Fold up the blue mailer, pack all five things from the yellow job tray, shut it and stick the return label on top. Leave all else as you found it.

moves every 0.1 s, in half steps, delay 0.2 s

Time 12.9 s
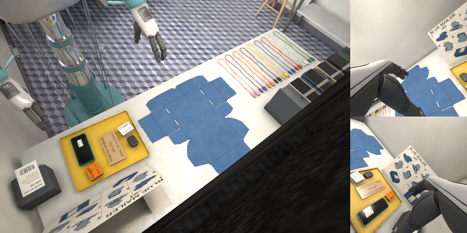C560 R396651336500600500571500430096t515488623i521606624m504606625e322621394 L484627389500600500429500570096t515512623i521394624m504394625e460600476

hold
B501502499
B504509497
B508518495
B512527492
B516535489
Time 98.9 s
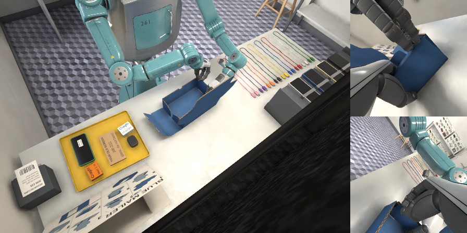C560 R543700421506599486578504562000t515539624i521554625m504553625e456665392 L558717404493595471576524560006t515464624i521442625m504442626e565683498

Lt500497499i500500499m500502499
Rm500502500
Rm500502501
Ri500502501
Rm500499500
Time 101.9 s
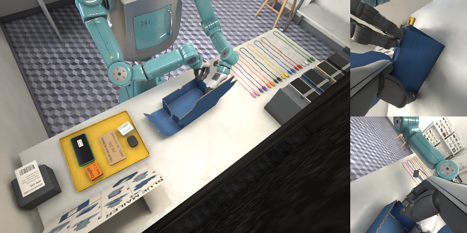C560 R542699421506599486578504562000t515539624i521555625m504554625e455664392 L560717402513587453576522561006t514463623i521442624m504442626e561687506

R488536488 L502532499t502499500i500502500m500504498
R488538488 L502534499
R488542486 L503538501
R488544486 L503540501
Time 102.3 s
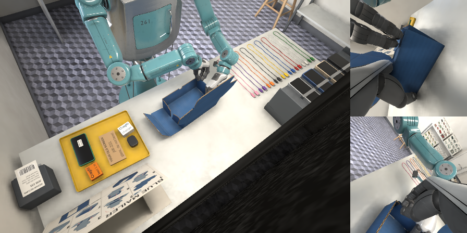C560 R542699421508599487578502562000t515539624i521554625m504554625e454665392 L560717402513587452576523561007t514464623i521443624m504442626e561687506

hold
Ri501499500 L503542501
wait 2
R491534489t500494500i501506501m500507500 L503532501
R494524492t500488500i501514501m500512500 L503524501
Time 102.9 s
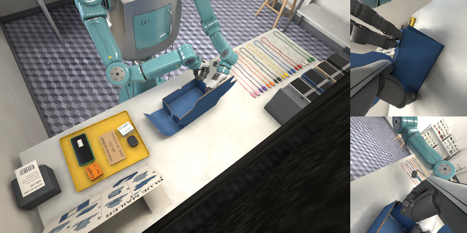C560 R542699421508599488578501562000t515539624i521554625m504554625e454665392 L560717402513587452576523561007t513464623i521443624m504442626e561687506

R498512494t500483500i501520500m500515500 L502514499
R500498496498502505500t500482500i501526500m500517500 L502506499
R494472485499516503500t500482500i501528499m500518500 L502500499
R479448470502534499500t500482500i499517499m500517500 L501496502
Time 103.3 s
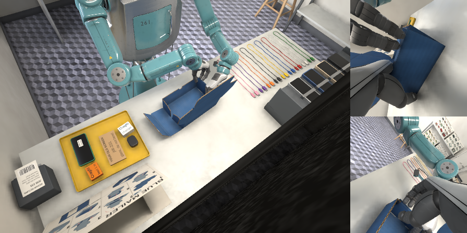C560 R541700420505599487579505562035t515523624i522574625m504571625e455665391 L560717402513588454576522562007t514465624i521443624m504443625e561687505

R466460454503550497500i499507500m500513500 L500496500
R460480445505560496500i499501501m500507500
R458494441506564498500t500497500
R458496440506564498500 Lt500497499
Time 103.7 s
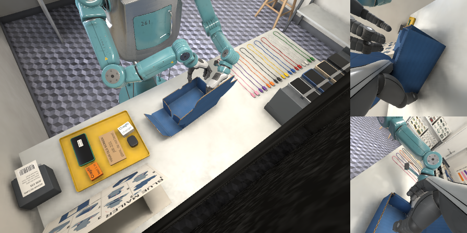C560 R535691411502599488594502533069t515506624i521590625m504589625e447665388 L560716402513588454576521562007t515465624i521443624m504443625e562687505

R458498440506564498500
R455500439506564498500
R454504437506564498500
R452508436506564498500
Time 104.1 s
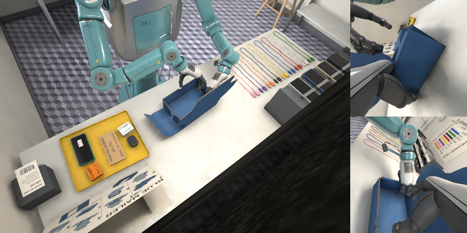C560 R526691399499600492599500487071t515504624i521590625m504589625e437668388 L560716402513588454576521562007t514465624i521443624m504443625e562686505

R451510434506566498500
R450512432506564498500
R450512432504564498500e471506503
R452514437504560498500
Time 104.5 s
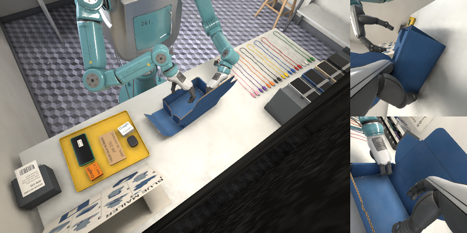C560 R516692385499600497582499443071t515504624i521589625m504589625e429671389 L560717402513588455576521562007t514465624i521443624m504443625e562686505

R465522452504546498500
R477532471502528499500
R490524487
R497510497498504501500
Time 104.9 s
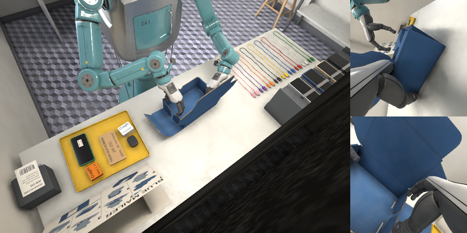C560 R508697375500600500559500419071t515504624i521589625m504589625e425673391 L560717402513588455576521562007t514465624i521443624m504443625e562686505

hold
hold
hold
hold
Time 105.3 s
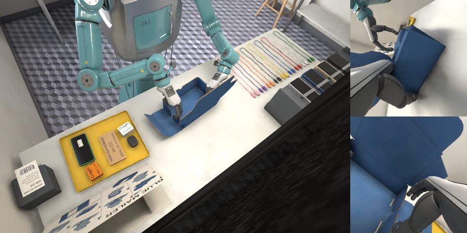C560 R508698374500600500557500418071t515504624i521589625m504589625e424673391 L560717402513588455576521562007t514465624i521443624m504443625e562686505

L499498503
L497498503
L497498503
hold
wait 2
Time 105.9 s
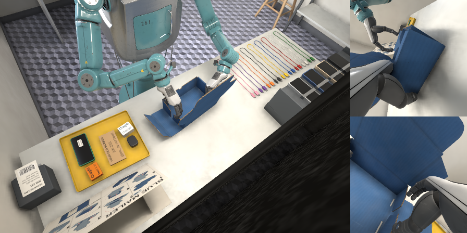C560 R508698374500600499557500418071t515504624i521589625m504589625e424673391 L560716402513588455576521562007t514465624i521443624m504443625e562687506

R501506497502496499500 L496502502500498500500
R502514495502494499500 L494504502500496500500
R500516496 L494506502
R499516498 L497504499
R498514501 L500504500
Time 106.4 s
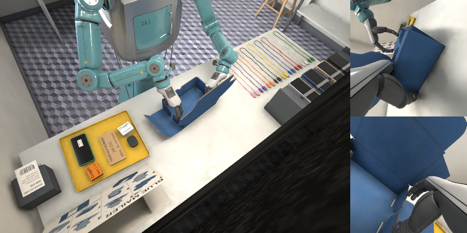C560 R508700373500600500559500419071t515504624i521589625m504589625e423674391 L559717403514588455575521563007t514465624i521443624m504443625e561687507

R498516501
R498516501 Lt499497500i500502500m501502500
hold
hold
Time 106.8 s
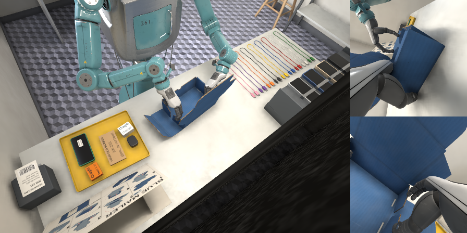C560 R508700373501600500559499419071t515504624i521589625m504589625e423674392 L559717403514588455575521563006t514465624i521444625m504443626e560687507

L501504497t500496499i500503499m500504499
hold
Rt501501501
R498518501t500507500i500494500m500494500
R499520503t500511500m500489500
R497522503i500494500m500495500
R496520502t501505500i500494500m500495500
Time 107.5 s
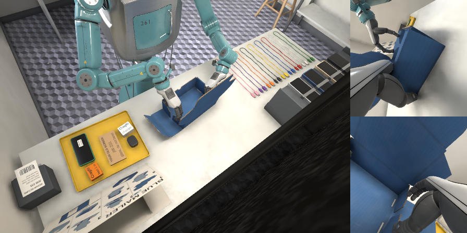C560 R508701373501600500559500419061t514508624i521586625m504583625e423674392 L559717403514588455575521563006t514465624i521444625m504444626e560687506

R498520501t501504500i500494500
R498522501t501510499i500492500m500496499
R498524501t502522497i500486499m500493498
Rt503528495i500483498m500491498
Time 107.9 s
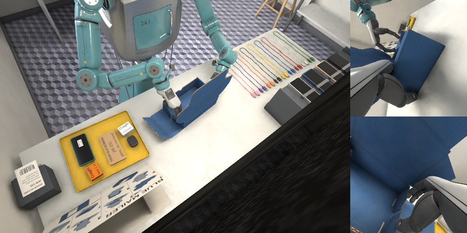C560 R508701374501600500559500420052t514512624i521580625m504578625e423674392 L559717403514588455575521563006t514465624i521444625m504443626e560687506

R499524498t503524496i500489498m500494499
R500522496t501493502i500509502m500505502
Rt499481504i501516503
Ri501521503m500506501
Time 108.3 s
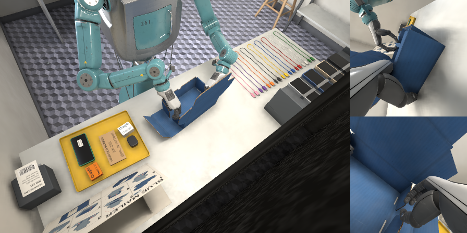C560 R508704373500600501559501419021t516532622i520563622m504572624e422675392 L559717402514588455575521563006t514465624i521444625m504444626e561687506

R500510500t500494500i501519502
Ri501518502
R501500497500500500500i501515501 L502502499
R501500497i501512500
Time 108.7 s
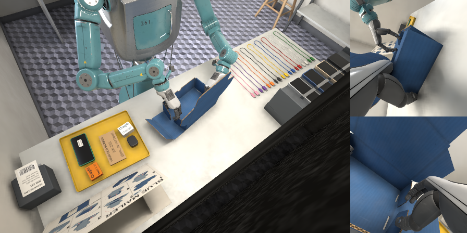C560 R508703374501600500559499419048t515515624i521578625m504578625e422675393 L559717402514588455575521563006t514465624i521444625m504444626e561687506

hold
Ri500498500 L500502500
Ri500491500
R500498500t500502500i500499500m500498500 Lt500494498i499503499
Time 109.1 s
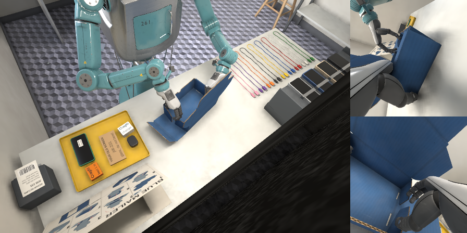C560 R508703373501600500559499419053t515515624i522588625m504578625e422675392 L559717402514588455575521563006t514465624i521444625m504444626e561687506

R500480500t500508500i500496500m500492500 Lt501489496i499506498m500504498
R500458500501498502500t500511500i500492500m500488500 Lt501485495i499509497m500505498
R502456499501480513500t500510500i500488500m500489500 Lt501485495m500506497
R502468499500462526500t500508500i500488500m500495500
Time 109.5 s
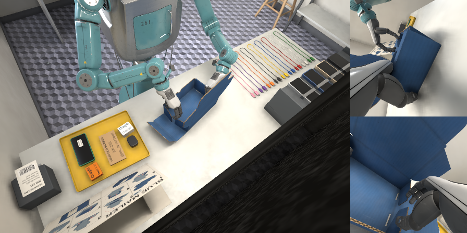C560 R508699373500600500560500420039t515522624i521581626m504571625e423674391 L559717402514588455575521563005t514464624i521444625m504445626e561687506

R502482499499448535500t500502500i500488500m500497500
R503490501498444538500t500502500i500494500
R500494500498442538500t500499500i500499500m500499500 L500500500500502500500
R500494500500442537500t500504499i499498499m500498499 L500500500500504500500
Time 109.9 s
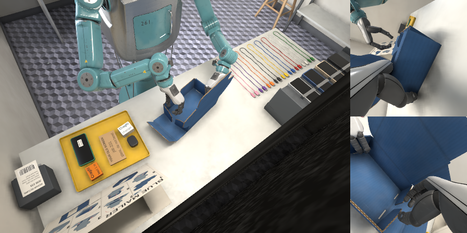C560 R507694373479598495581515444023t516528624i521566626m504565625e429666385 L559717402514588455575521563004t514464624i521445625m504445626e561687506

R499498503501442539500t499501500i500498500m500501500 L500502500498506501500
R500502504499442539500t500502500i500497500m500499500 L502500499498508501500
R499508503498442538500t500505499i500495499m500498500 L502500499500510500500
R499510503500442537500t500499500i500499500m500500501 L502500499500512500500
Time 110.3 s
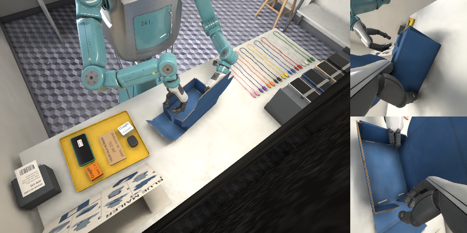C560 R506693373457588481590539481020t515530624i521565625m504564625e436659381 L559717402512588454577521560004t514464624i521445625m504445626e562687506

R497510503501442539500i500501500m500501500 L500500500500512500500
R497510503500442537500t500497501 L500500500500512500500
R497510503498452531500 L501500502500512500500
R496508502499464524500 L501500502500512500500
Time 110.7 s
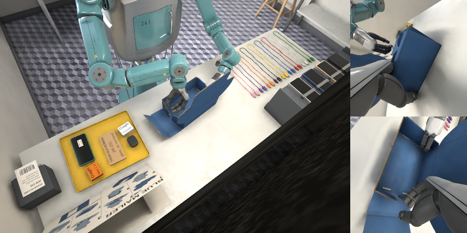C560 R505695373447575460576563517020t515529624i521564625m504564625e444654380 L559717402508588454582520554004t514464624i521445625m504445626e564685504

R499504503500478515500 L502502499500510500500
L502502499500510500500
L500502500500508500500
L500502500500506500500
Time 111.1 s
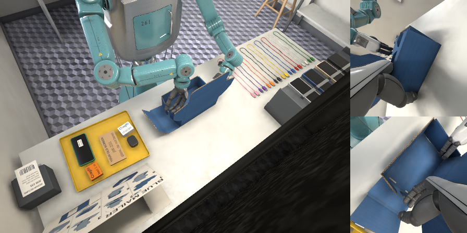C560 R505696373447568450564571529020t515529625i521564625m504564625e447653381 L559717402505588453586520547004t514464624i521445625m504445626e565684502

R500500500
hold
hold
R498514496
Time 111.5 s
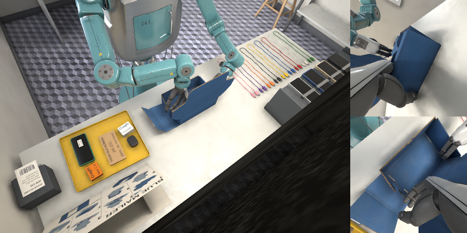C560 R505696373447568450564571529020t515529625i521564625m504564625e447653381 L559717402504588453587520545004t514464624i521445625m504445626e565684502

R496526495499500498500
R497528497
R500522500
R502522504m500504502
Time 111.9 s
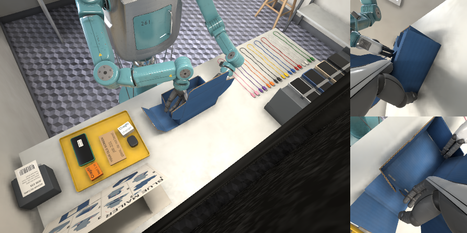C560 R505699372447569450565571528019t515529625i521564625m504561624e446654381 L559717402504588453587520545004t514464624i521445625m504445626e565684502

R502522506m500508504
R501520508i500503501m500512505
R501520508i500505502
R499518507i500507502m500516506
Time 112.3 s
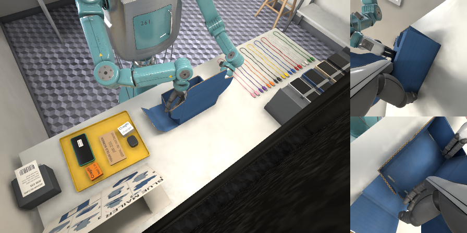C560 R505701373448569449565570528013t515529625i521559624m504554621e446655382 L559717402504588453587520545004t514464624i521445625m504445626e565684502

Ri500509503m500518507 Lt500486495i500509496m501505498
R494506500i500510502m499520507
R492496497i501511502m499522507
R491488493i501510502m499523507
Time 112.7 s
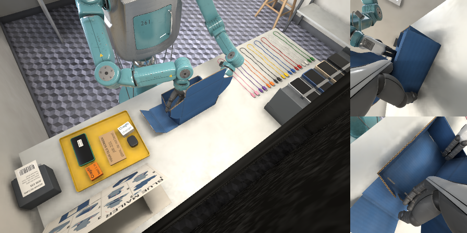C560 R505701375448569449565570528014t515529625i521561625m504556622e446656382 L559717402504588453587520545004t514464624i521445625m504445626e565684502

R490484496m500522506
R481486512i500499500e485486489
R470490532i500495499e476480484
R463496541i500495499m500506501e473478483
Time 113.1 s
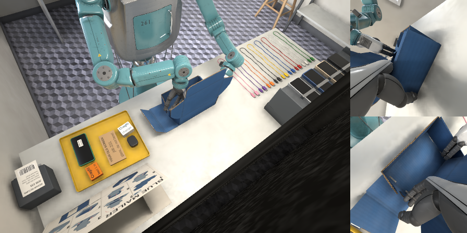C560 R503698375448569449565570528028t515529625i521570627m504573628e444654380 L559717402504588453587520545004t514464624i521445624m505445626e565684502

R467498535m500492498e477480486
R479508522m500486497e486492493
R493516509m500488497
R503520503m500493498
